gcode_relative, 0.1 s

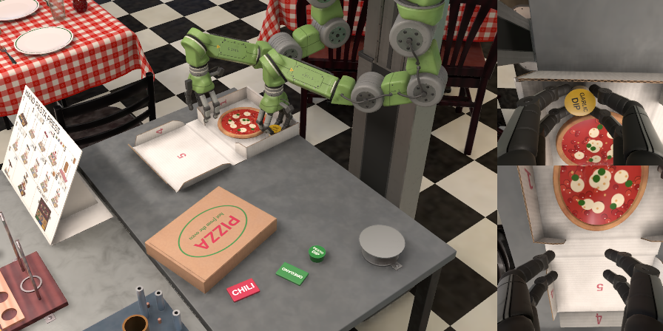R 472 -308 95, 0 0 -100, -1 100 0, 75, tips 18 -45 147, 18 45 147, -18 45 147, -18 -45 147. L 297 -145 32, 0 0 -100, 100 1 0, 26, tips 19 21 146, 18 -21 146, -18 -20 145, -18 20 146. Base. Camera 1311 1177 1241, -44 -64 -63, -81 58 -3

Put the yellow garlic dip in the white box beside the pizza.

T1 G91 G1 X0.0 Y0.0 Z0.0 A0.0 B0.0 C0.0 S74.7
T2 G91 G1 X0.1 Y0.2 Z-2.6 A0.0 B0.0 C0.0 S11.0
